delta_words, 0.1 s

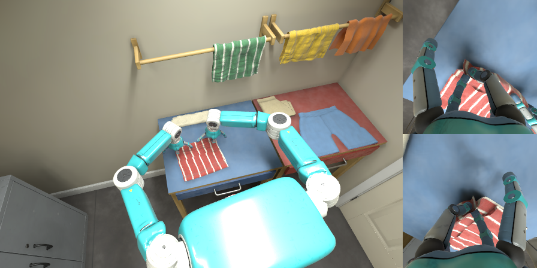R 14 1018 648, -4 99 10, 19 10 -98, 0, tips 0 -4 124, 75 0 122, 0 9 124, -85 0 117. L -177 1016 583, -2 99 10, -19 -10 98, 0, tips 0 5 124, 75 0 122, 0 -8 124, -76 0 122. Base. Camera 1868, -4 83 56, 100 5 0

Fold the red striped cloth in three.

R right 5 up 9 near 10 tipaway 3 tipleft 1 open 1t500518488i499500500m500474482r499500500 L right 5 up 11 near 12 tipaway 3 tipleft 1t500480486i500500500m500528479r500500500
